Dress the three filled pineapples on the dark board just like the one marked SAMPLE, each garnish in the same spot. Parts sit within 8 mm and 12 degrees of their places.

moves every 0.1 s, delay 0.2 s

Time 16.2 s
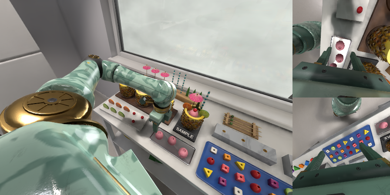C543 R586581241499600500437500578110e613526173 L514623322499600500559501581060e448555346 E552542

L500503499
hold
hold
L500507499
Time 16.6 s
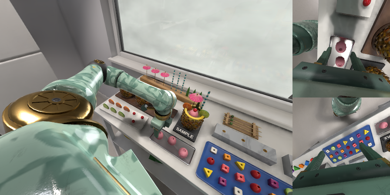C543 R586581241499600500437500578110e614526173 L515628321500600500559500581060e449556346 E552542

L500516499
L500519499
L500518500
L500511500
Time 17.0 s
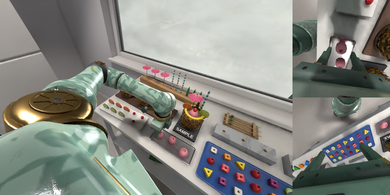C543 R586581241499600500437500578110e614526173 L515632321500600500559500581060e450559346 E552542

hold
hold
L499499499500500500476
hold
